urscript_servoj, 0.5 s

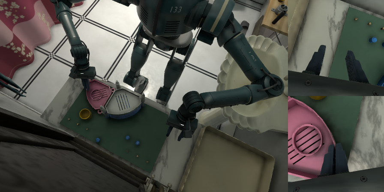R joints 46 63 -67 118 -129 59 33, 456 -233 41, 43 20 -88, 41 -91 0, 2. L joints 72 62 -73 117 -122 80 60, 498 272 155, 47 4 -88, 9 -100 0, 40. Torso joints 370. Base. Camera 655 178 899, -33 -13 -94, -45 89 3
servoj([0.8110, 1.1041, -1.1699, 2.0610, -2.2554, 1.0359, 0.5682]) # right
rq_move(251) # right
servoj([1.2490, 1.0771, -1.2773, 2.0420, -2.1233, 1.3935, 1.0546]) # left
rq_move(161) # left
set_torso([0.370])
set_base([0.000, 0.000, 0.0000])

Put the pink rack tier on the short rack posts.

servoj([1.0217, 1.2282, -1.0828, 2.0663, -1.7954, 1.1321, 0.0982]) # right
rq_move(254) # right
servoj([1.2482, 1.0773, -1.2777, 2.0412, -2.1238, 1.3921, 1.0542]) # left
